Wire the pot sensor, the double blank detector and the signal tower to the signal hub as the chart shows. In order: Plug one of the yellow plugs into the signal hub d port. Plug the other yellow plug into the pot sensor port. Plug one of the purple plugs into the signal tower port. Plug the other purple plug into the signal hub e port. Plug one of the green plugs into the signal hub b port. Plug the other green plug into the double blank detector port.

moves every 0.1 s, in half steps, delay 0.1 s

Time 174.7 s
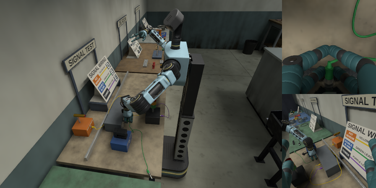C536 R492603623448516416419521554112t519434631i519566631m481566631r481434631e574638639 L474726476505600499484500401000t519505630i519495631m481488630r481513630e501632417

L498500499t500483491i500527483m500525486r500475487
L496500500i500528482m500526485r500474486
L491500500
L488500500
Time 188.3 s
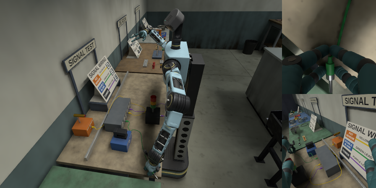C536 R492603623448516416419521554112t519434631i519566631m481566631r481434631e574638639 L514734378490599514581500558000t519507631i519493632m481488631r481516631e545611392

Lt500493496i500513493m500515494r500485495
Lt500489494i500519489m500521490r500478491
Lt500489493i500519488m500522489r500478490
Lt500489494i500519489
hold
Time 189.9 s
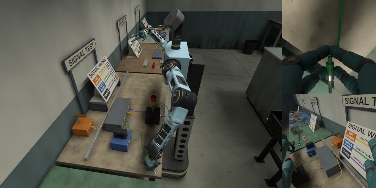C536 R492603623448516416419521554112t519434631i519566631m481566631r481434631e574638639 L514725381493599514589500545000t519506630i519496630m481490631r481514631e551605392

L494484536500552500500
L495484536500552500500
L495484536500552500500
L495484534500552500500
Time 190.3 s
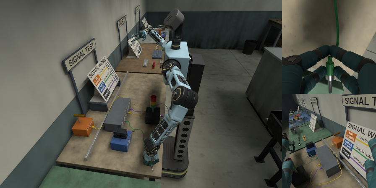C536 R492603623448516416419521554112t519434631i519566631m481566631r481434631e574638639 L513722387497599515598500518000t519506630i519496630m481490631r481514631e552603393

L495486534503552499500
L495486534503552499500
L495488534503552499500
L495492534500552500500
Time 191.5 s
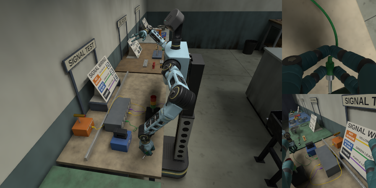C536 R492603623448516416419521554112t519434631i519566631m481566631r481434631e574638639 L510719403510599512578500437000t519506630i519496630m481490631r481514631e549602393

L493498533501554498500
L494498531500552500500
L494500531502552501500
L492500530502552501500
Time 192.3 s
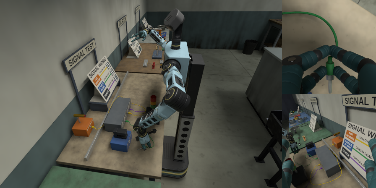C536 R492603623448516416419521554112t519434631i519566631m481566631r481434631e574638639 L507719413515599505531500405000t519506630i519496630m481490631r481514631e543604392

L492500530500552500500
L492502530500552500500
L492504530502552501500
L489508528502550501500
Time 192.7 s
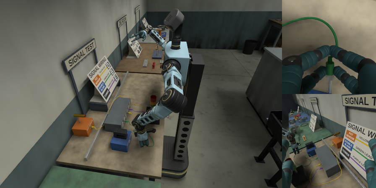C536 R492603623448516416419521554112t519434631i519566631m481566631r481434631e574638639 L506719417516599500502500400000t519506630i519496630m481490631r481514631e540606393

L483512527502544501500
L476518526500536500500
L472524521500526500500
L475524516
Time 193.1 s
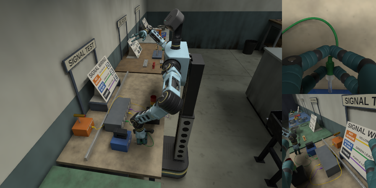C536 R492603623448516416419521554112t519434631i519566631m481566631r481434631e574638639 L502721422516599497479501402000t519506630i519496630m481490631r481514631e536610393

L479522509499508502500
L488514505
hold
hold
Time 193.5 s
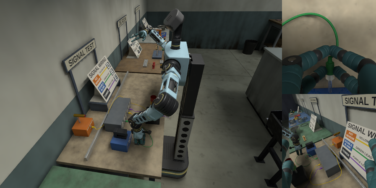C536 R492603623448516416419521554112t519434631i519566631m481566631r481434631e574638639 L499725423516599496474500403000t519506630i519496630m481490631r481514631e532613394

hold
hold
L495498502500496500500
L488498505500490500500
L481496505500488500500
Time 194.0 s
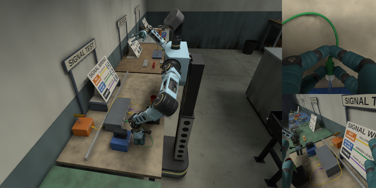C536 R492603623448516416419521554112t519434631i519566631m481566631r481434631e574638639 L499725423515599496474500403000t519506630i519496630m481490631r481514631e531614394

L478496506500488500500
L478498506
L478498506
L481500505
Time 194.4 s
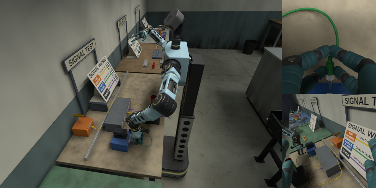C536 R492603623448516416419521554112t519434631i519566631m481566631r481434631e574638639 L495724424516599497480500402000t519506630i519496630m481490631r481514631e530615395

L485500503
L490500501
hold
hold
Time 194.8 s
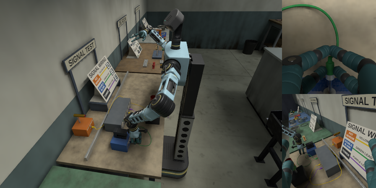C536 R492603623448516416419521554112t519434631i519566631m481566631r481434631e574638639 L492724425516599497481500402000t519506630i519496630m481490631r481514631e528616396

hold
hold
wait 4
L493500501502500505500
L483500502502500513500
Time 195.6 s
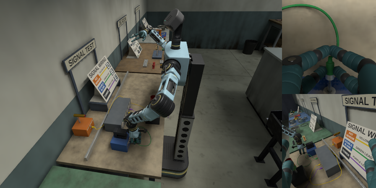C536 R492603623448516416419521554112t519434631i519566631m481566631r481434631e574638639 L492724425516599497481500402000t519506630i519496630m481490631r481514631e528616396

L480500503503500515500
L482500504504500514500
L486500501
L490500501502500505500
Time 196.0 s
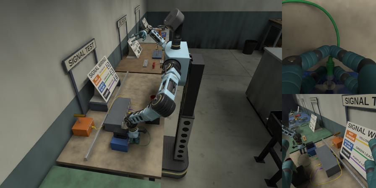C536 R492603623448516416419521554112t519434631i519566631m481566631r481434631e574638639 L489725425509600498480500402000t519506630i519496630m481490631r481513631e529616395

hold
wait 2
L501500498500500500500
hold
hold
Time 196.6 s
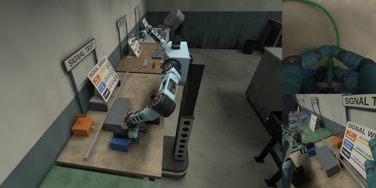C536 R492603623448516416419521554112t519434631i519566631m481566631r481434631e574638639 L489725425508600499480500402000t519506630i519496630m481490631r481513631e529616395

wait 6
Lt500492496i500514492m500518491r500483492
Lt500502499i500501497m500506496r500493497
Lt500512501i500488501m500493500r500504500
Lt500514501i500484501m500490500r500508500
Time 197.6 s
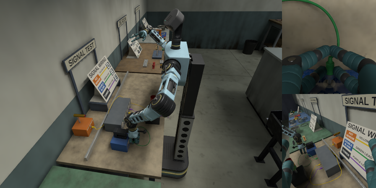C536 R492603623448516416419521554112t519434631i519566631m481566631r481434631e574638639 L489725425508600498480500402000t519507630i519495630m481489631r481514631e529616395

Lm500489501r500508501
Lt500505501m500493501
Lm500498500r500502500
hold
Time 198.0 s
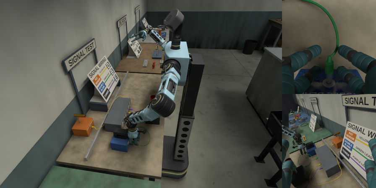C536 R492603623448516416419521554112t519434631i519566631m481566631r481434631e574638639 L488725425508600499480500402024t519521631i519481631m481479631r481521631e529616395

hold
L503500499
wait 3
L505500498501498503500
L508500498502498505500
L512502495
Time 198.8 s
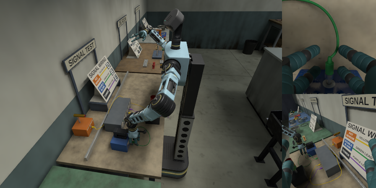C536 R492603623448516416419521554112t519434631i519566631m481566631r481434631e574638639 L489725425508600499481500402026t519521631i519479631m481479631r481521631e529616395

L510502494
hold
hold
hold
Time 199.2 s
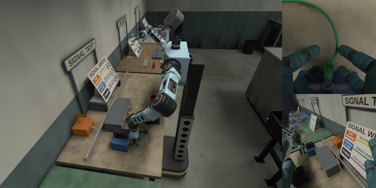C536 R492603623448516416419521554112t519434631i519566631m481566631r481434631e574638639 L490725425506600499481500402026t519521631i519479631m481479631r481521631e530615395

L504502500t500494500i500504500m500505500r500496500
L506502501
Lt500494499i500504500m500505500r500496500
Lt500494499i500504500m500505500r500496500
Lt500495500i500504500m500505500r500496500
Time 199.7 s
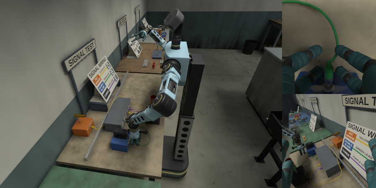C536 R492603623448516416419521554112t519434631i519566631m481566631r481434631e574638639 L490726425506600499481500402016t519515631i519483631m481483631r481518631e530615395

Lt500496500i500504500m500505500r500496500
Lt500496500i500504500m500505500r500496500
Lt500495500i500504500m500500499r500501500
Li500504500m500499499r500501500
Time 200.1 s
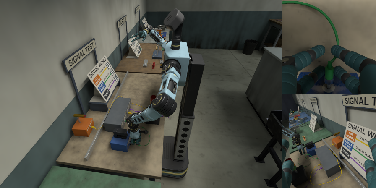C536 R492603623448516416419521554112t519434631i519566631m481566631r481434631e574638639 L491726425506600499481500402006t519510631i519487631m481487632r481515631e530615395

Lt500496500i500504500
Li500504500
Li500504500
Li500505500
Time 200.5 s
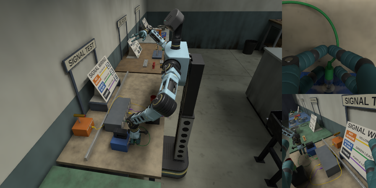C536 R492603623448516416419521554112t519434631i519566631m481566631r481434631e574638639 L490726425506600499481500402000t519505631i519491631m481486631r481516631e530615395

Lt500497499i500504499m500504499r500495499
Lt500492496i500510495m500511496r500488496
Lt500488493i500517490m500518492r500482492
Lt500486492i500520488m500520490r500480490
Lt500487493
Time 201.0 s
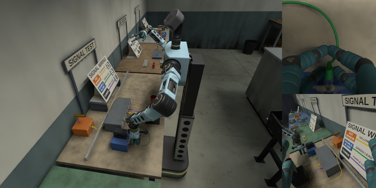C536 R492603623448516416419521554112t519434631i519566631m481566631r481434631e574638639 L491726425506600499481500402000t519504630i519493631m481488630r481513631e530615395

Lt500485492i500522486m500522488r500477488
L496500500501500503500t500483490i500525484m500525486r500474486
L488500500501500507500i500526484m500526486
L482500504502500508500r500474485
L476500505501500510500
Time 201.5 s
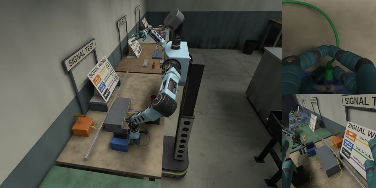C536 R492603623448516416419521554112t519434631i519566631m481566631r481434631e574638639 L490726425504600499481500402000t519503630i519493630m481488630r481512630e530615395

L474500506501500510500
L472500505501500510500
L475500504
L480500503502500505500
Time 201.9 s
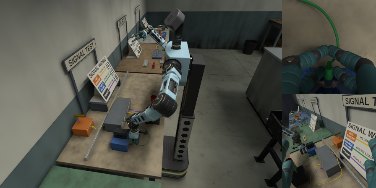C536 R492602623448516416419521554112t519434631i519566631m481566631r481434631e574638639 L488726425500600500481500402000t519503630i519493630m481488630r481512630e530615395

hold
hold
L495498502
L500498500
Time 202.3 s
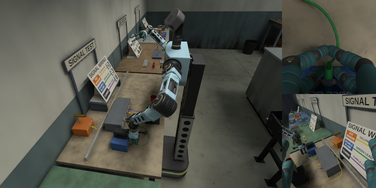C536 R493602623448516416419521554112t519434631i519566631m481566631r481434631e574638639 L487726425499600500481500402000t519503630i519493630m481488630r481512630e530615395

L505498498
L508498498
hold
hold
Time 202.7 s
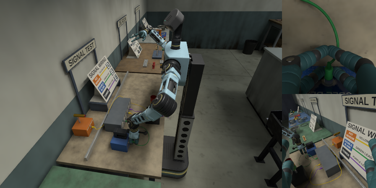C536 R492603623448516416419521554112t519434631i519566631m481566631r481434631e574638639 L488726425499600500481500402000t519503630i519493630m481488630r481512630e530615395

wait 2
Lt500486492i500523486m500523487r500477488
Lt500498497i500509494m500511495r500489495
Lt500512501i500492500m500497500r500504500
Lt500517501i500486501m500491501r500509501
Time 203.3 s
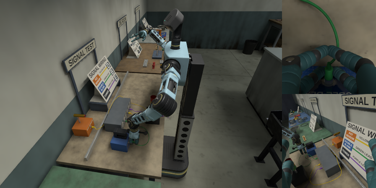C536 R492603623448516416419521554112t519434631i519566631m481566631r481434631e574638639 L488726425498600500481500402000t519504630i519493630m481488630r481512630e531614395

Li500486502m500491501r500510501
Lt500510501
Lt500506500m500497500r500503500
Lt500502500i500498500
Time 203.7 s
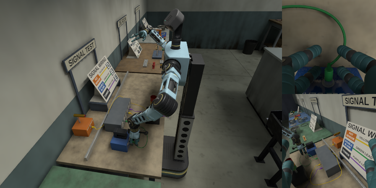C536 R492603623448516416419521554112t519434631i519566631m481566631r481434631e574638639 L488726425498600500481500402023t519520631i519481631m481479631r481521631e531614395

L503496499t500499500r500499500
L505490498
L510476499m500501500
L515462497
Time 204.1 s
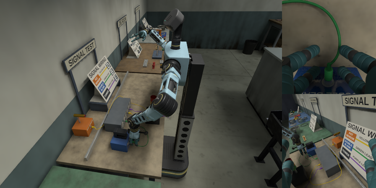C536 R492603623448516416419521554112t519434631i519566631m481566631r481434631e574638639 L488725425498600500481500402027t519522631i519479631m481478631r481521631e531614395

L521446491499500502500
L529432482495500504500
L538424466488500509500
L547418449482500515500
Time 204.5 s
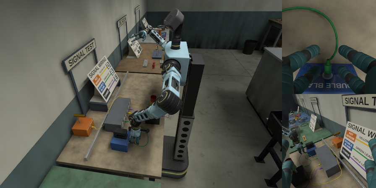C536 R492603623448516416419521554112t519434631i519566631m481566631r481434631e574638639 L491718424497600500481499402026t519521631i519479631m481479631r481521631e537609393

L552420435478500519500
L555424428474500522500e601426513
L549438434475498520500e587436517
L537454447479498516500e566454517
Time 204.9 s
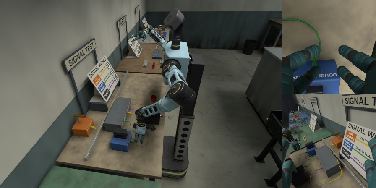C536 R492603623448516416419521554112t519434631i519566631m481566631r481434631e574638639 L498705415488599489482487403026t519521631i519479631m481479631r481521631e550596393

L524470465487500511500
L514484480493500505500
hold
hold
